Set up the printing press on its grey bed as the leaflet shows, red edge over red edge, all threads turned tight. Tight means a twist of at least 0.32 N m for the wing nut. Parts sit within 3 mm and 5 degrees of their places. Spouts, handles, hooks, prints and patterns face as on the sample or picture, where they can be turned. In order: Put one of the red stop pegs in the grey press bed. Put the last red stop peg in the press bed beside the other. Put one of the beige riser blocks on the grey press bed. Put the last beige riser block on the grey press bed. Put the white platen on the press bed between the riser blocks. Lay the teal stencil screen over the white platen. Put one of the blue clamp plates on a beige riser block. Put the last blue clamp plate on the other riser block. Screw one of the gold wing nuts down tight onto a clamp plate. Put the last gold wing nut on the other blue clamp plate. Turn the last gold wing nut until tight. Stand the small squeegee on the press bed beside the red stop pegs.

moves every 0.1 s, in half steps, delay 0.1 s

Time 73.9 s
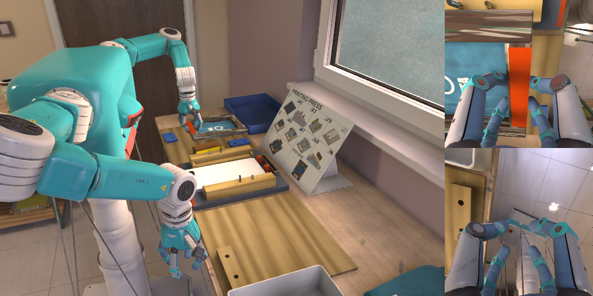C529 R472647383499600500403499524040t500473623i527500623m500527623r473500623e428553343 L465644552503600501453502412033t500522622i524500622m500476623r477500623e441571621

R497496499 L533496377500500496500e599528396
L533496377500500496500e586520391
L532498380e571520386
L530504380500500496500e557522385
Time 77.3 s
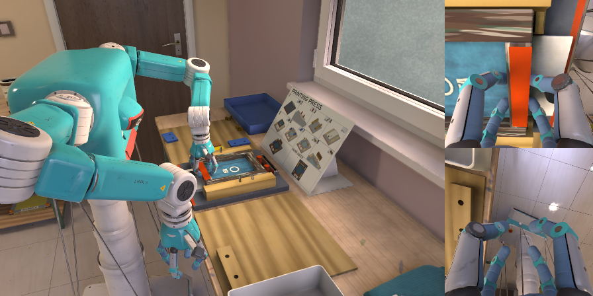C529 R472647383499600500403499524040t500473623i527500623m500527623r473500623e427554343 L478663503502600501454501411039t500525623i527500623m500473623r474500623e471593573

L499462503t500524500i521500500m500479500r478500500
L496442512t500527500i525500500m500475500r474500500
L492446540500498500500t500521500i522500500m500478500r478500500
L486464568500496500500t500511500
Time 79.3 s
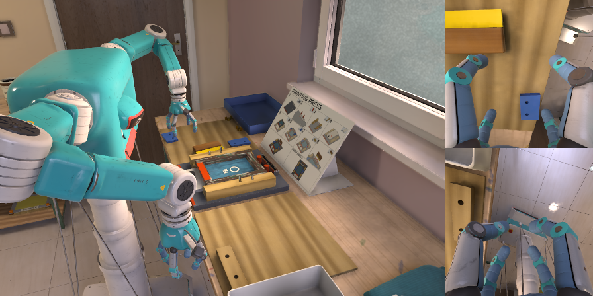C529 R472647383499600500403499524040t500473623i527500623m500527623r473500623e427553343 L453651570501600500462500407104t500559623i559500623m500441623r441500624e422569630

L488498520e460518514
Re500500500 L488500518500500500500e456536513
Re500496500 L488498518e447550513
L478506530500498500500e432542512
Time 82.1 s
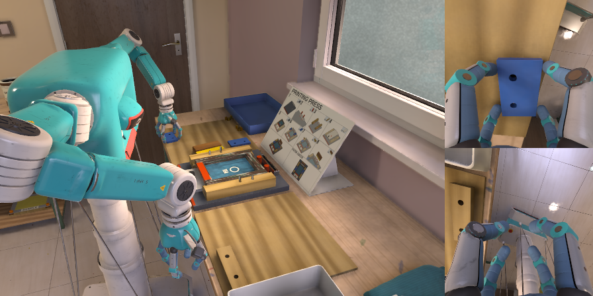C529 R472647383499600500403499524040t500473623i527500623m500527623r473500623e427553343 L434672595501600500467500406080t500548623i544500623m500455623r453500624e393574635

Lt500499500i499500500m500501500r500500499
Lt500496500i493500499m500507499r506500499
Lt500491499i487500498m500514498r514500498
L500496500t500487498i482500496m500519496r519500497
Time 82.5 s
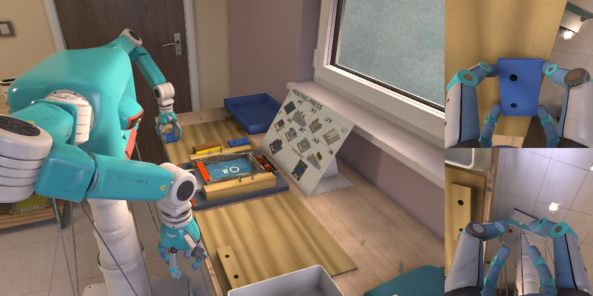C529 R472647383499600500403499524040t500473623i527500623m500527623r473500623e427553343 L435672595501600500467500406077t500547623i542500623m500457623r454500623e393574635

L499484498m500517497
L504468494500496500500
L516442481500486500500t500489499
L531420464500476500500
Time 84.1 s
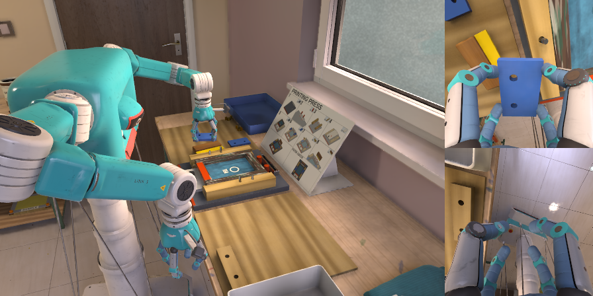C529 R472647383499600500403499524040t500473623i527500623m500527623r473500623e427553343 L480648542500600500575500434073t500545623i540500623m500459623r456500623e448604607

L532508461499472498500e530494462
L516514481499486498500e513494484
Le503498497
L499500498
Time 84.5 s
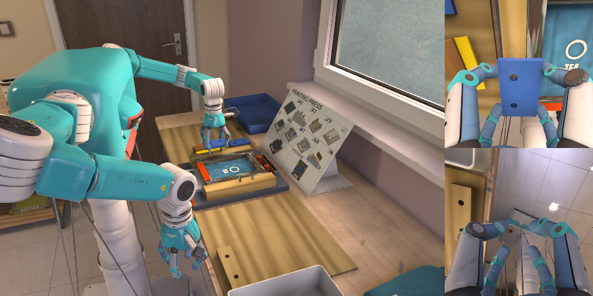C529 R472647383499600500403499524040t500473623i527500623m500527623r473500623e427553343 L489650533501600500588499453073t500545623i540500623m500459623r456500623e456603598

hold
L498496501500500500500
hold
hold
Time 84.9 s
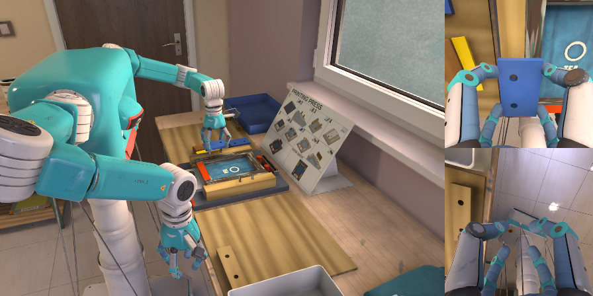C529 R472647383499600500403499524040t500473623i527500623m500527623r473500623e427553343 L489651532501600500588499453073t500545623i540500623m500459623r456500623e456603598

L498504501500498500500
L498510501
L498514501500498500500
L498514501
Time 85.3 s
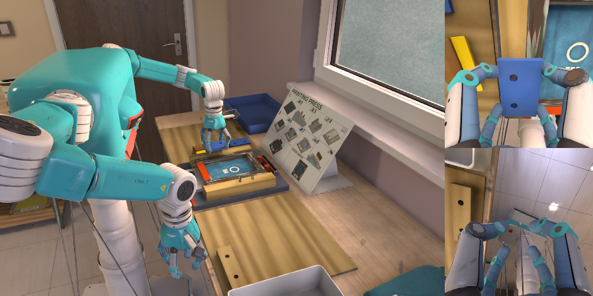C529 R472647383499600500403499524040t500473623i527500623m500527623r473500623e427553343 L489652533501600500589499454073t500545623i540500623m500459623r456500623e456604598

L498514501
L498514501
L500514500
L500512500
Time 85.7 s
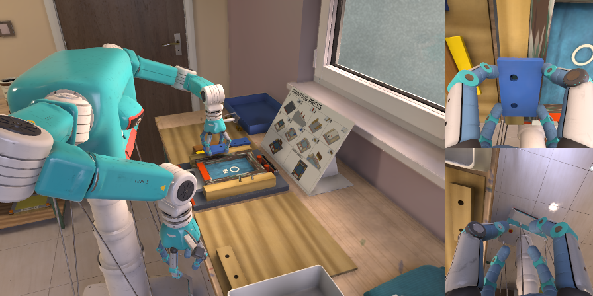C529 R472647383499600500403499524040t500473623i527500623m500527623r473500623e427553343 L489656533501600500589499454073t500545623i540500623m500459623r456500623e455606598

L497510499
L497510499
hold
hold
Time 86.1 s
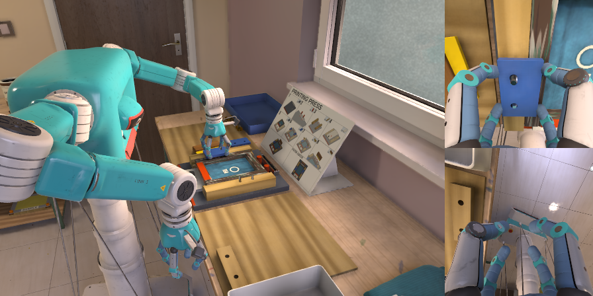C529 R472647383499600500403499524040t500473623i527500623m500527623r473500623e427553343 L489659533501600500589499454073t500545623i540500623m500459623r456500623e454607597

hold
Lt500494500i492500499m500508499r509500500
Lt500499500i499500500m500501500r501500500
L498494501t500501500i501500500m500499500r499500500
L498492501t500503500i502500500m500498500r498500500
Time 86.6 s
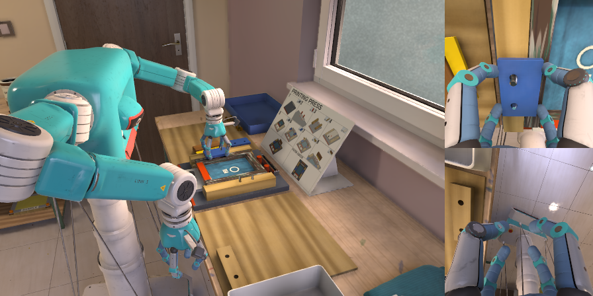C529 R472647383499600500403499524040t500473623i527500623m500527623r473500623e427553343 L489659533501600500589499454076t500546623i542500623m500457623r455500623e454607597

L500490500t500504500i503500500m500497500r497500500
L500486500t500508500i511500500m500490500r492500500
L499466503t500512500i517500500m500484500r486500500
L503448507t500508500i513500500m500487500r490500500
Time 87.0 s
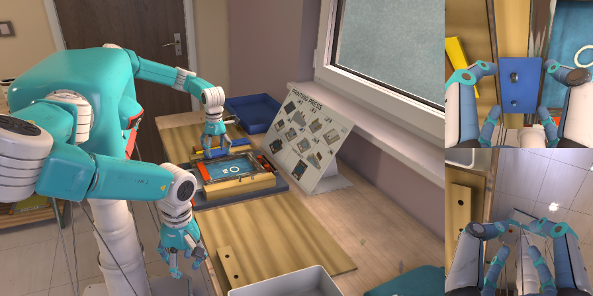C529 R472647383499600500403499524040t500473623i527500623m500527623r473500623e427553343 L489657533501600500589499454089t500553623i549500623m500451623r449500623e455607597

L514446525
L525458546m500498500
L536476570
L545494586
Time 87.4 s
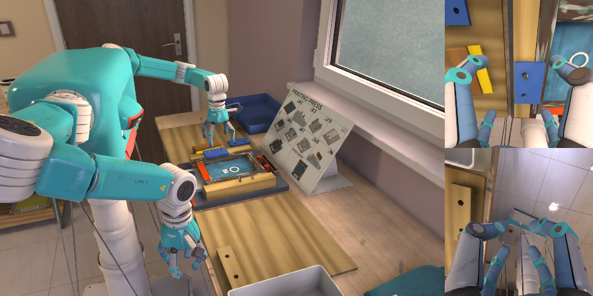C529 R472647383499600500403499524040t500473623i527500623m500527623r473500623e427553343 L493647540501600500589499454105t500559623i558500623m500441623r441500623e455601601

L550512594499498503500
L554528597
L554546597
L549560590
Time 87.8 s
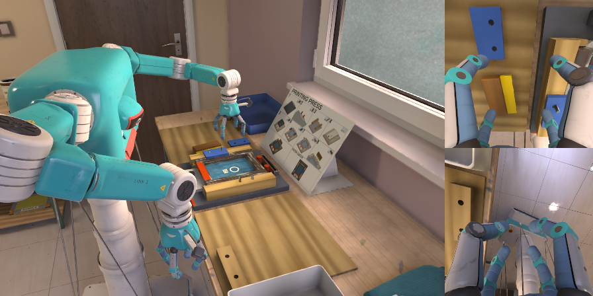C529 R472647383499600500403499524040t500473623i527500623m500527623r473500623e427553343 L504651561500600499589500455105t500559623i559500623m500441623r441500623e450597609

L541566576
L530558555
L517540532
L505520513
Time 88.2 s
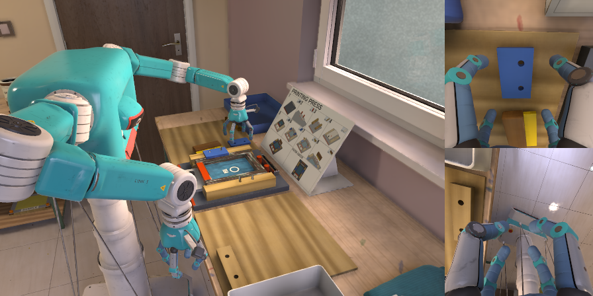C529 R472647383499600500403499524040t500473623i527500623m500527623r473500623e427553343 L513665576500600499589500455105t500559623i559500623m500441623r441500623e448601609

hold
hold
L500498500
L500498500
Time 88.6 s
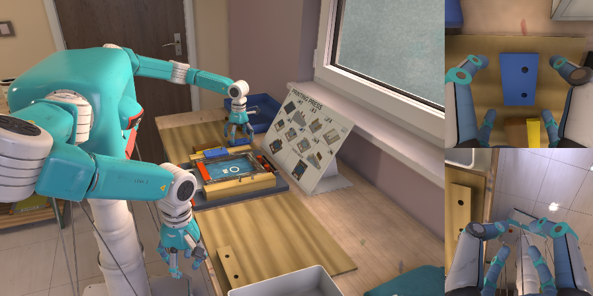C529 R472647383499600500403499524040t500473623i527500623m500527623r473500623e427553343 L513667577500600500589500455105t500559623i559500623m500441623r441500623e448602608

Lt500495500i496500500m500503500r504500500
L499500498t500494500i495500500m500504500
L499506498502500499500i495500500m500504500r505500500
L500516500i495500500m500504500r505500500
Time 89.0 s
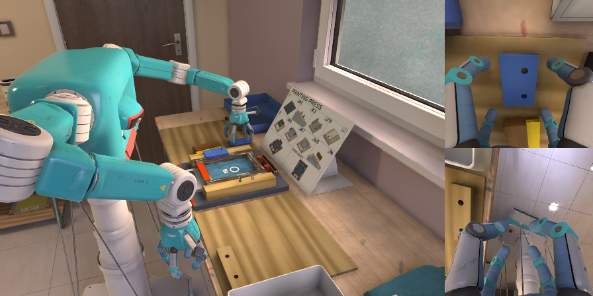C529 R472647383499600500403499524040t500473623i527500623m500527623r473500623e427553343 L513667577500600500589500455097t500554623i555500623m500444623r444500623e448602608

L500520500i495500500m500504500r505500500
L497516499t500499500i495500500m500504500r505500500
L497510499t500498500i495500500m500504500r505500500
L500504500t500497500i495500500m500504500r505500500
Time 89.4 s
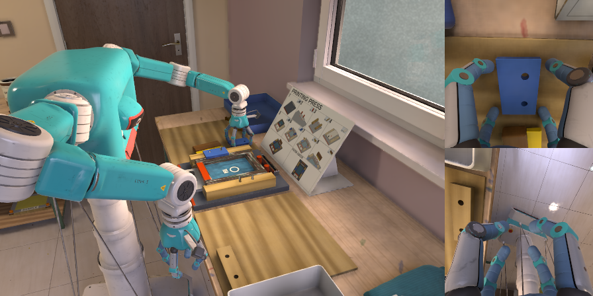C529 R472647383499600500403499524040t500473623i527500623m500527623r473500623e427553343 L513671577500600500589500455091t500553623i550500623m500448623r450500623e448604607

Lt500496500i495500500m500504500r505500500
Lt500496500i495500500m500505500r505500500
Lt500497500i495500500m500505500r505500500
L498498501t500497500i495500500m500505500r505500500
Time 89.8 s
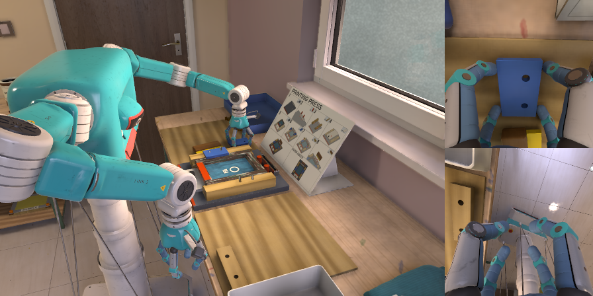C529 R472647383499600500403499524040t500473623i527500623m500527623r473500623e427553343 L513672577500600500589500455082t500548623i545500623m500453623r454500623e449604607

Lt500497500i495500500m500505500r505500500
Lt500499500i501500500m500500499r500500501
Lt500496499i493500499m500506499r507500499
Lt500491499i486500498m500513498r514500498
L498498501502498499500t500487498i481500496m500519497r520500496
Lr518500497
Lt500489499
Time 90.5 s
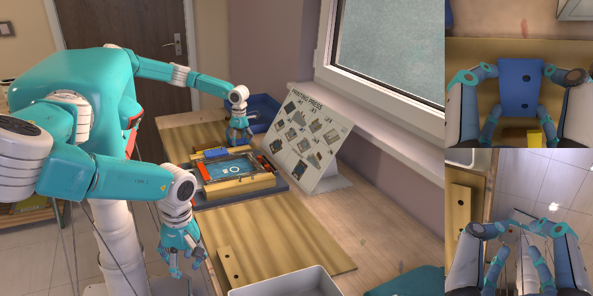C529 R472647383499600500403499524040t500473623i527500623m500527623r473500623e427553343 L513672577500600501590500456074t500545623i541500623m500457623r457500623e448604607

L500496500m500516497
L500486500
L500472494
L500446478
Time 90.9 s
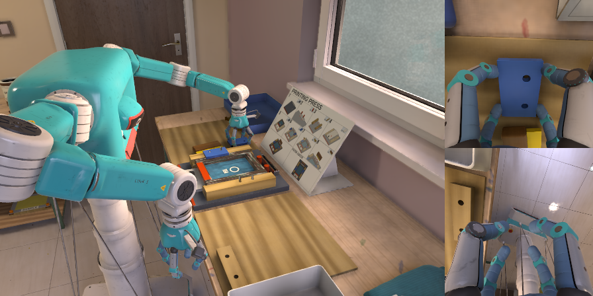C529 R472647383499600500403499524040t500473623i527500623m500527623r473500623e427553343 L513670577500600501590500456074t500545623i541500623m500458623r457500623e448604607

L501424459499502498500
L501414431
L500418408
L499436390
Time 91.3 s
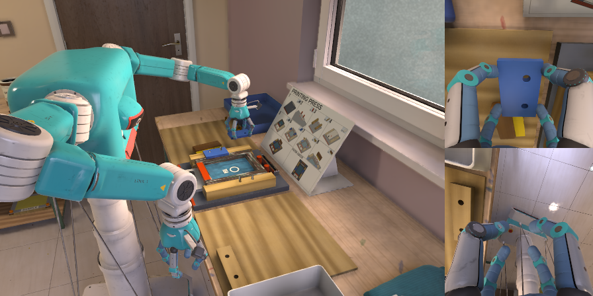C529 R472647383499600500403499524040t500473623i527500623m500527623r473500623e427553343 L514655565501600501589499455074t500545623i541500623m500458623r457500623e451598607

L500458386
L499478384
L501492383498502501500
L500498386
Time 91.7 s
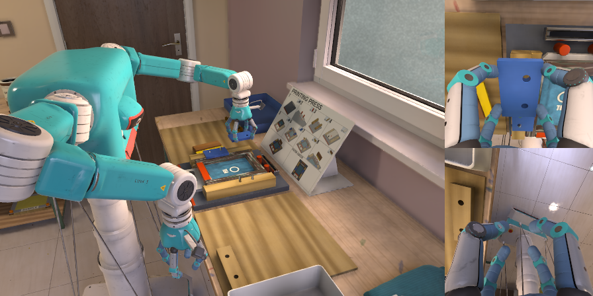C529 R472647383499600500403499524040t500473623i527500623m500527623r473500623e427553343 L514648540501600501589499455074t500545623i541500623m500458623r457500623e461596594

L501496383e534510411
L499496384
L499496384499502498500
L501496388
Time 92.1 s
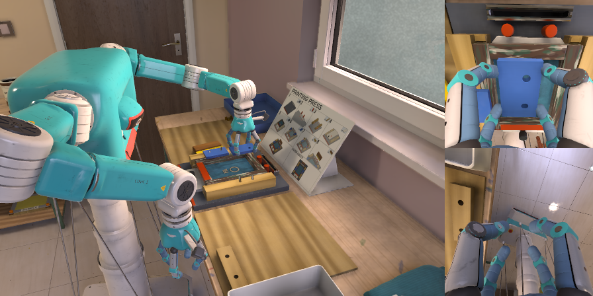C529 R472647383499600500403499524040t500473623i527500623m500527623r473500623e427553343 L514648515501600500589499454074t500545623i541500623m500458623r457500623e469598575

L499498390
L499500406
L498502425
L499508453
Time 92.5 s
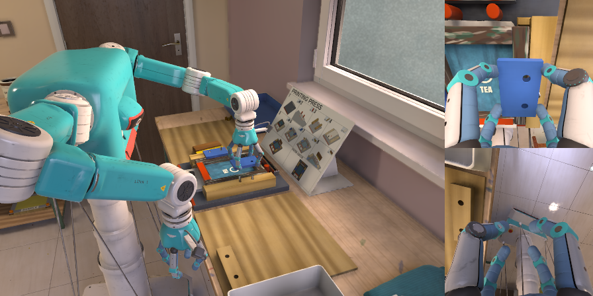C529 R472647383499600500403499524040t500473623i527500623m500527623r473500623e427553343 L514648493501600500589499454074t500545623i541500623m500458623r457500623e472596554

L499512477
L500508494
hold
hold
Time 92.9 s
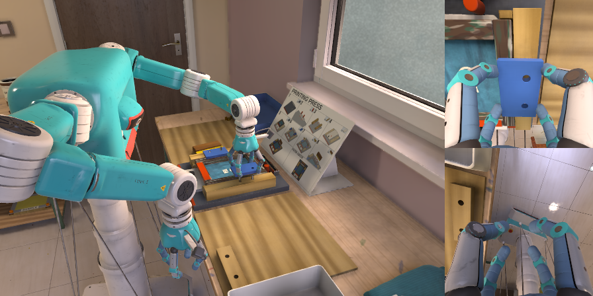C529 R472647383499600500403499524040t500473623i527500623m500527623r473500623e427553343 L515651488501600500589499454074t500545623i541500623m500458623r457500623e472596547

hold
L498502501
L498508501
L499514498501500502500
L499514498
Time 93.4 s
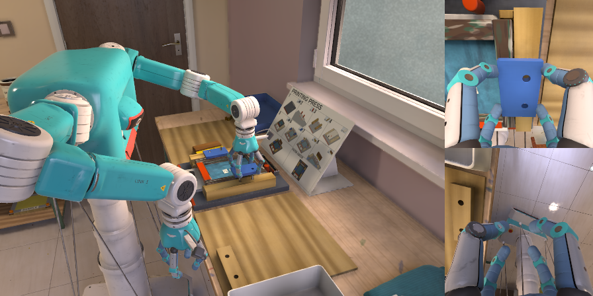C529 R472647383499600500403499524040t500473623i527500623m500527623r473500623e427553343 L514652488502600500589499454074t500545623i541500623m500458623r457500623e471597548

L497514499
L498514501
L498514501
L498512501
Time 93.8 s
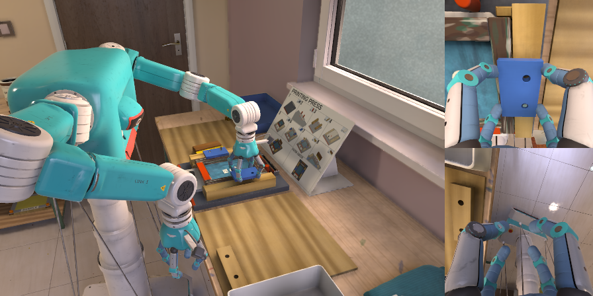C529 R472647383499600500403499524040t500473623i527500623m500527623r473500623e427553343 L515656488501600500589500454074t500545623i541500623m500458623r457500623e471598546

L498510501
L498506501
L499502498
hold
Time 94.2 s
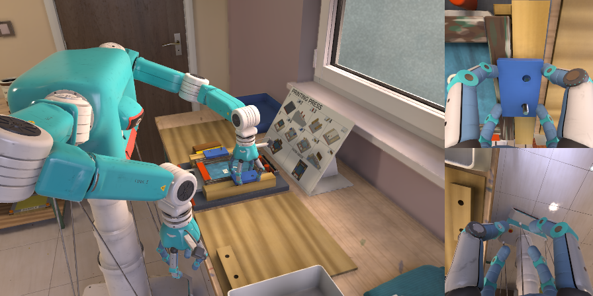C529 R472647383499600500403499524040t500473623i527500623m500527623r473500623e427553343 L514659488501600500589500454074t500545623i541500623m500458623r457500623e470599546

hold
L498496501
hold
L498498501t500492499i487500498m500512498r513500498
L498496501t500497500i496500500m500504500r505500500
Lt500501500i501500500m500499500r499500500
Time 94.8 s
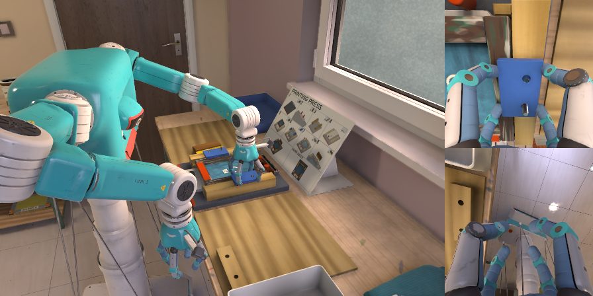C529 R472647383499600500403499524040t500473623i527500623m500527623r473500623e427553343 L514659488501600500589500454076t500545623i542500623m500457623r456500623e470600546

L500494500t500502500i502500500m500498500r498500500
L500492500t500503500i503500500m500497500r497500500
L497488499t500504500i504500500m500496500r496500500
L497484499t500506500i509500500m500493500r494500500
L498472501t500503500i507500500m500495500
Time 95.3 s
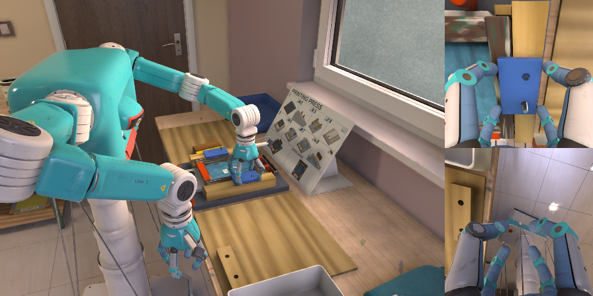C529 R472647383499600500403499524040t500473623i527500623m500527623r473500623e427553343 L514658488501600500589499454083t500549623i546500623m500453623r452500623e470599546

L498464501i504500500r497500500
L500474500t500499500r499500500
hold
hold
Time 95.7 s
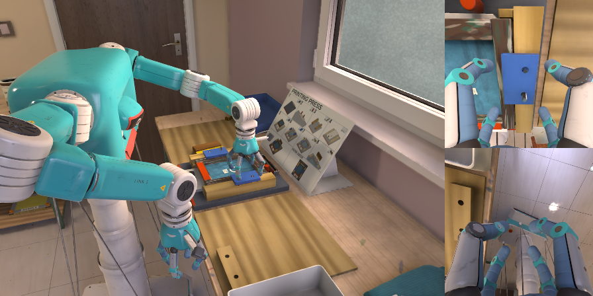C529 R472647383499600500403499524040t500473623i527500623m500527623r473500623e427553343 L515653488501600500589499454089t500551623i551500623m500449623r449500623e471597547

hold
L498486505498498501500t500491500i492500500m500509500r509500500
L496476512498494501500t500488500i488500500m500512500r512500500
L497482531499488498500i488500500m500512500r512500500e500508537
L496492555499482498500t500489500i488500500m500512500r512500500
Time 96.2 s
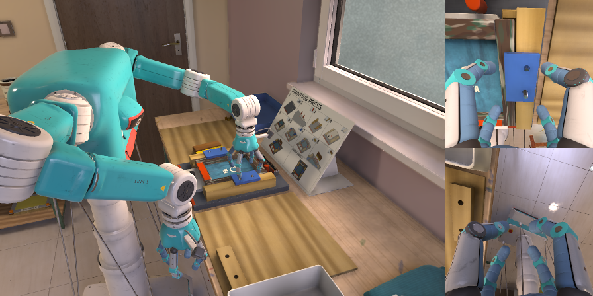C529 R472647383499600500403499524040t500473623i527500623m500527623r473500623e427553343 L514650489500600499590499456075t500544623i545500623m500455623r455500623e472596549

L492498587497472499500t500489500i488500500m500512500r512500500
L490498611495466498500t500488500i488500500m500512500r512500500
L488498627495462498500t500488500i487500500m500512500r512500500
L487496634495460498500t500488500i487500500m500512500r512500500
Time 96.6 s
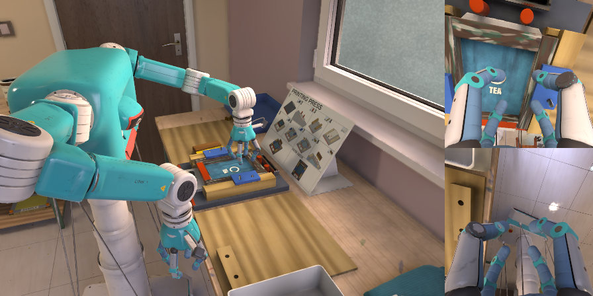C529 R472647383499600500403499524040t500473623i527500623m500527623r473500623e427553343 L513650507502600497596497474048t500530623i531500623m500469623r469500623e470600567

L488498638497460497500t500497499i495500499m500504499r504500499e450516617
L489498640497460497500t500493497i490500496m500510496r510500496e442512609
L487498641497460497500t500499500i498500500m500501500r501500500e436504603
L486498639497460497500t500495499i493500498m500506498r506500498
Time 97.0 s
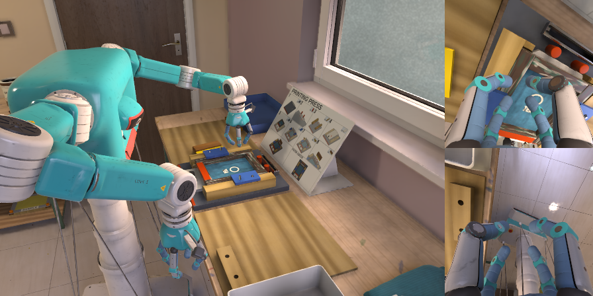C529 R472647383499600500403499524040t500473623i527500623m500527623r473500623e427553343 L511650537506600495600494504028t500521622i520500622m500479622r479500622e459603594

L489498640499460496500t500493497i490500495m500510496r510500496
L488498638498460494500t500500501i501500501m500500501r500500501
L488498638498460494500t500501501i500500501m500499501r499500501
L488498638499460496500t500497499i496500499m500504499r504500499
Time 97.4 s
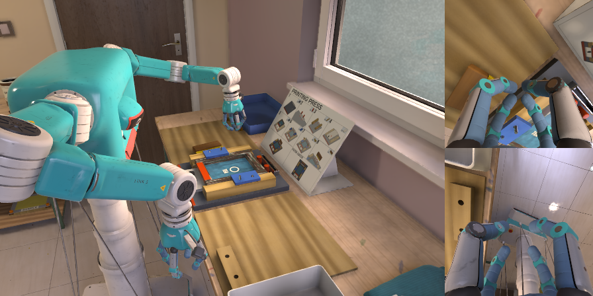C529 R472647383499600500403499524040t500473623i527500623m500527623r473500623e427553343 L509650568511599495593491534015t500515621i512500620m500487620r486500620e444601613

L488496638499460496500t500502501i504500502m500497502r497500502
L488496638500460494500i505500502r497500502
L488498638500460494500
L488498638500460494500r498500501
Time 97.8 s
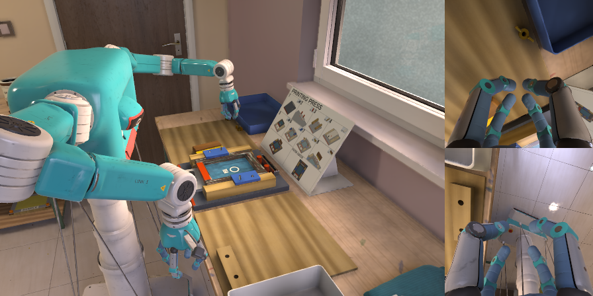C529 R472647383499600500403499524040t500473623i527500623m500527623r473500623e427553343 L506649598516599498578489561020t500517622i516500622m500484622r484500622e429596624

L489498634500460496500
L490500627500462496500
L492512604500466496500
L492528583502472495500
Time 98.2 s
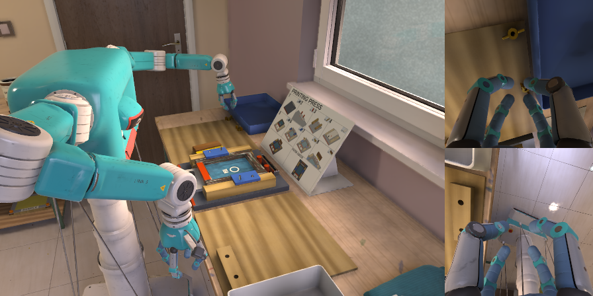C529 R472647383499600500403499524040t500473623i527500623m500527623r473500623e427553343 L504650628520598502556487582023t500518623i518500623m500482623r482500623e421593628

L495550553503480497500
L497562529502490499500
L498548512500496500500
L499526503
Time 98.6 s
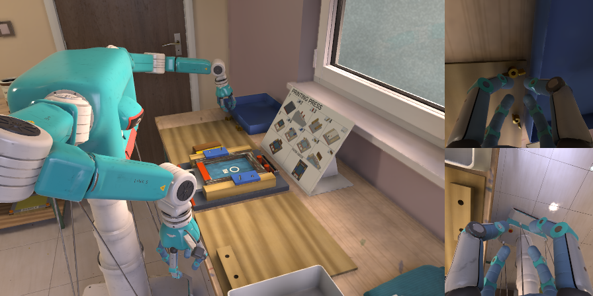C529 R472647383499600500403499524040t500473623i527500623m500527623r473500623e427553343 L503660641521598506543485589023t500518623i518500623m500482623r482500623e420596628

L497510499
hold
hold
L500504500
